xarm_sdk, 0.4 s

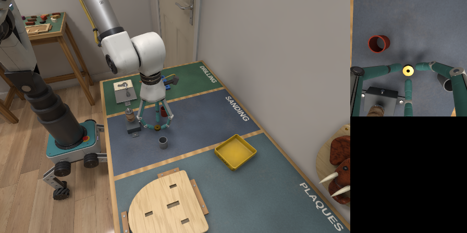R 503 -459 26, 0 0 -100, -32 -95 0, 31, tips 0 -22 199, 19 11 200, -19 11 199. Base. Camera 431 -893 534, 21 65 -73, 94 -33 -2
arm.set_servo_cartesian([502.5, -458.8, 26.1, 180.0, 0.1, -18.4])
arm.set_gripper_position(150)
arm.move_thumb(0.0, -21.5, 199.3)
arm.move_index(19.2, 10.9, 199.6)
arm.move_middle(-19.3, 10.6, 199.4)
base.move(0.0, 0.0, 0.0)

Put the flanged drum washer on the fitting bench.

arm.set_servo_cartesian([488.9, -452.0, 113.9, 180.0, 0.0, -27.6])
arm.set_gripper_position(80)
arm.move_thumb(0.0, -14.0, 197.7)
arm.move_index(9.2, 5.9, 197.5)
arm.move_middle(-10.4, 5.8, 197.4)
base.move(0.1, 0.1, 0.0)
